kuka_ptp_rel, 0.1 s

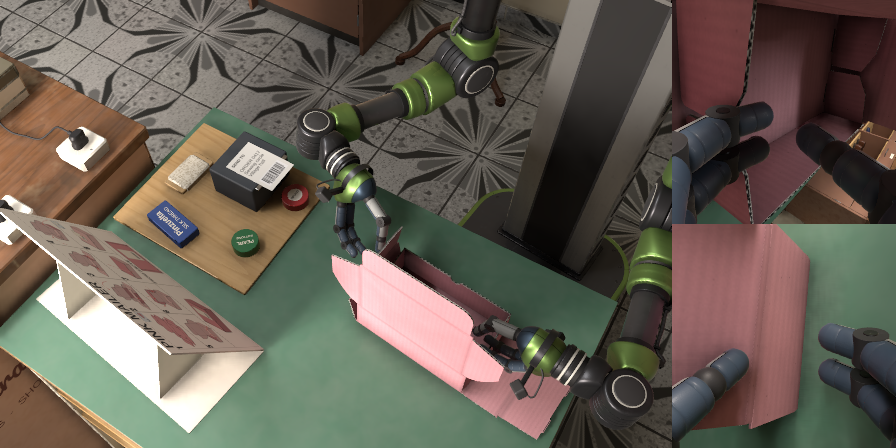R joints 21 -1 97 87 -98 67, 519 -164 881, 46 63 -62, 18 -75 -63, 40, tips 0 -30 146, 12 28 147, -12 28 147. L joints 13 15 75 93 -103 89, 544 105 881, 2 -79 -61, -1 -61 79, 14, tips 0 16 145, 12 -15 146, -12 -15 147. Torso joints 610. Base. Camera 1061 255 1989, -41 -37 -83, -63 78 -4

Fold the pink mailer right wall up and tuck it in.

R: PTP_REL {A1 -1.40, A2 -0.87, A3 0.68, A4 0.17, A5 1.72, A6 -0.94}
R: GRIP(41.4)
L: GRIP(35.1)
